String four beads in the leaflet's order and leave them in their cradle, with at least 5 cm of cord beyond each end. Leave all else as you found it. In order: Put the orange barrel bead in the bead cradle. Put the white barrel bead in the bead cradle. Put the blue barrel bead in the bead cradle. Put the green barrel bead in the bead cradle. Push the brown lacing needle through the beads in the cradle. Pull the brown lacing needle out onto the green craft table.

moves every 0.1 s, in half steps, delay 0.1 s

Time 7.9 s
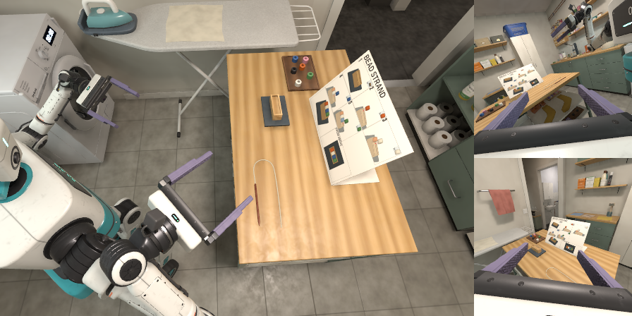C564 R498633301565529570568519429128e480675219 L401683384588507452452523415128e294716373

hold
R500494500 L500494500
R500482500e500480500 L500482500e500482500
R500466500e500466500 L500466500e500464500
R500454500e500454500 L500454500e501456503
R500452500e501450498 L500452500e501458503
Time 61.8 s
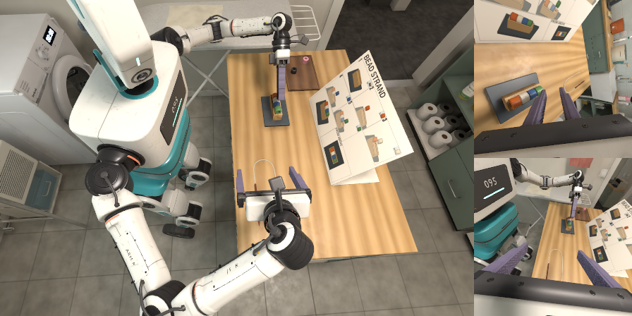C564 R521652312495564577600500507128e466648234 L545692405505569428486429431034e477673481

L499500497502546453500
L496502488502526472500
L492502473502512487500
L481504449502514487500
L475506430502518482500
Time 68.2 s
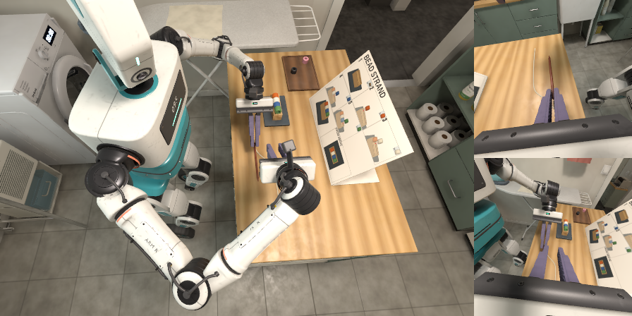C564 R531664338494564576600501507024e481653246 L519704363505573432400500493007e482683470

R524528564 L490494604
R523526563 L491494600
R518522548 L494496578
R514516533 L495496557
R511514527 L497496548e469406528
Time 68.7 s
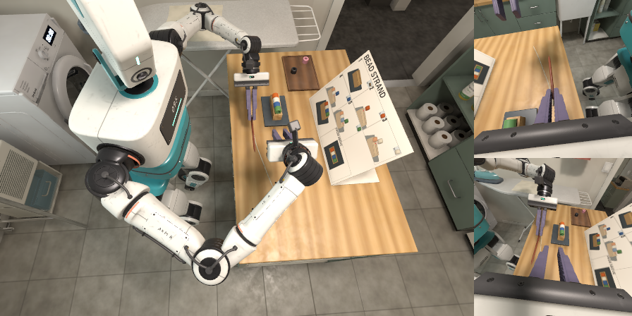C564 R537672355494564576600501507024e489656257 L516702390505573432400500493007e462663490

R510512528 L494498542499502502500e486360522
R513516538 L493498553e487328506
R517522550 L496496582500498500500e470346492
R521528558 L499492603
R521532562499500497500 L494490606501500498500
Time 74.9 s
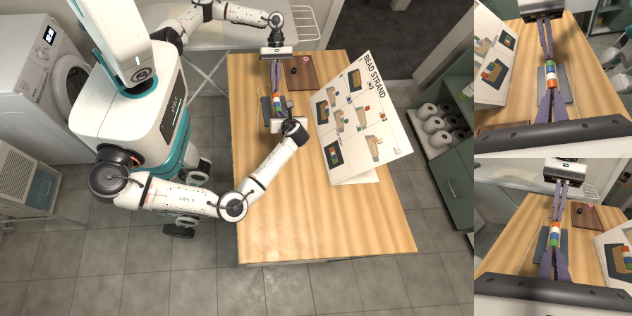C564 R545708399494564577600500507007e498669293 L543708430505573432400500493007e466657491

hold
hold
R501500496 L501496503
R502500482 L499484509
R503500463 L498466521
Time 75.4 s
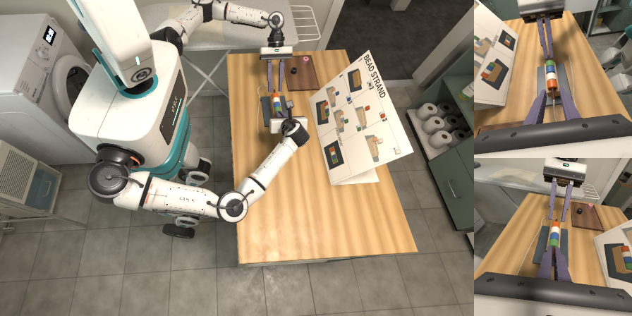C564 R545708398494564577600500507007e498669293 L543708430504573432400499493034e466657491

R504500445 L497442534
R505500431 L497426544
R504500426 L496422555
R504500426 L495430557
R507500425 L497442548
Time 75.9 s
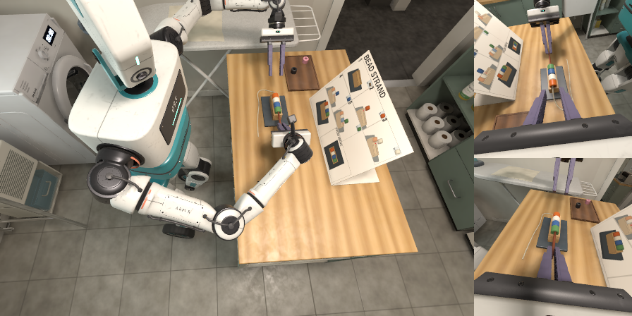C564 R546708383495564577600500507007e495670281 L542692440505573432400500493034e464650493

R505500424 L497456537
R505500424 L499472523
R500504428 L499486512
R489512430499504502500 L499494504
R474520434500508500500
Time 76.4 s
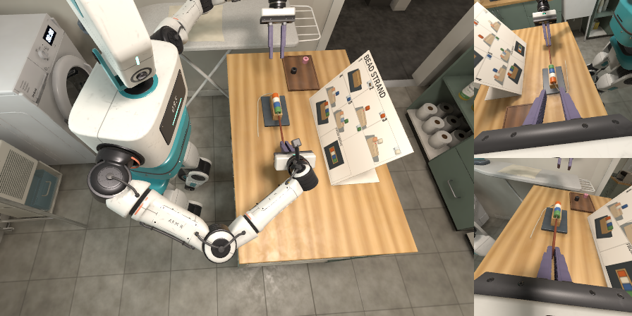C564 R547708362495564577600500507007e490670267 L542681449505573431400500493034e465649492

R460526444500510500500
R450532452500510500500
R449534454502510501500
R454530457502510501500
R461528464499508502500
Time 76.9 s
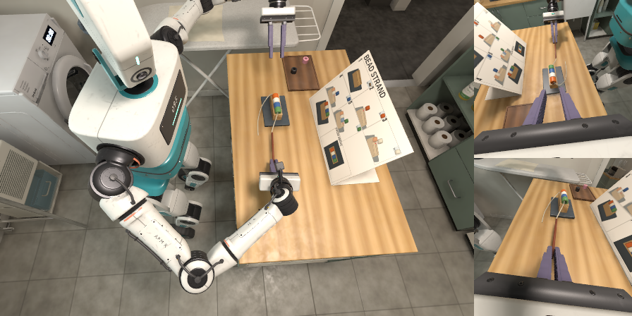C564 R536715346503564577600500497007e475675250 L542680450505573431400499493034e465649492

R472524474499504502500
R484518484
R494512491
R498506496
hold
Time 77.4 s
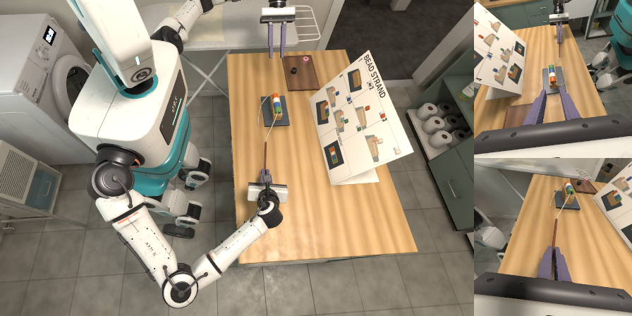C564 R530721340505564576600500493007e466676243 L542680449505573432400499493034e465649492

hold
hold
R500500500500500500538
hold
hold
hold
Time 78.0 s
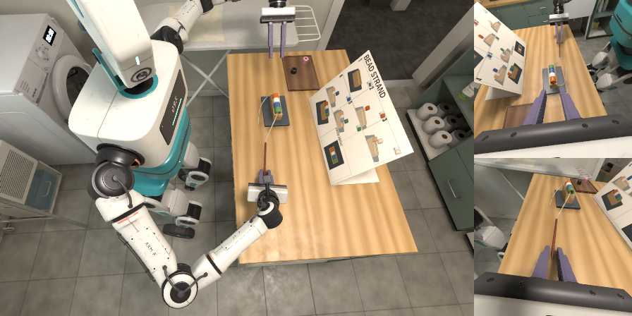C564 R530721339505564576600500493030e466676243 L542680449505573432400499493034e465649492

hold
hold
R500496500
R499486497
R502472494
R501450488
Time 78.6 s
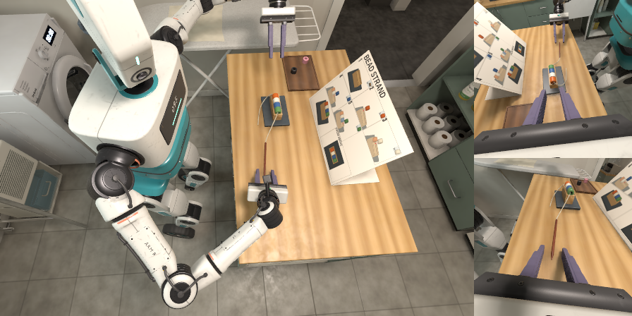C564 R530720339505564576600500493045e466676243 L542680450505573432400499493034e465649492

R501432481
R502422472
R501424469e499462480
R502436472e498468484
R501452477e498476489
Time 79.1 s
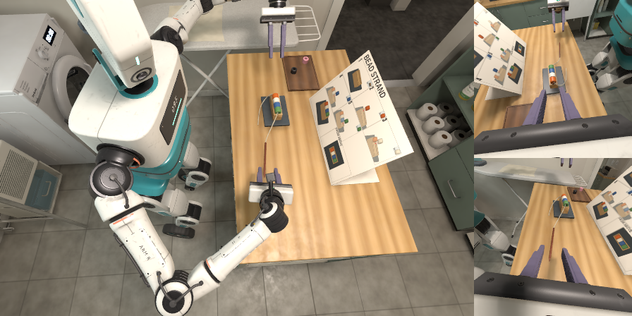C564 R530702333506564576600500493045e466667239 L542681449505573432400499493034e466649492

R501470484
R501484491
R502492497
hold
hold
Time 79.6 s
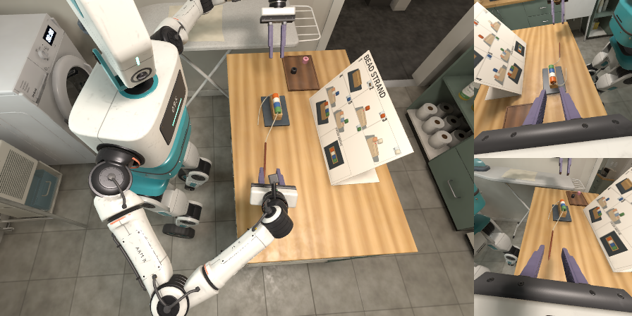C564 R530694329505564576600500493045e466664237 L542680449505573432400499493034e466649492

hold
hold
hold
hold
hold
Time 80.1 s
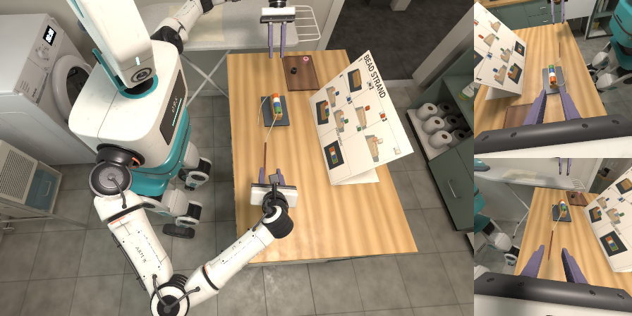C564 R530694329505564576600500493045e466664237 L542680449505573432400499493034e466649492

hold
hold
hold
hold
hold
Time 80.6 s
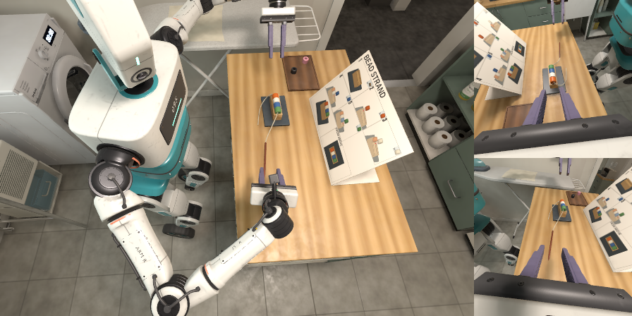C564 R530694329505564576600500493045e466664237 L542680449505573432400499493034e466649492

done
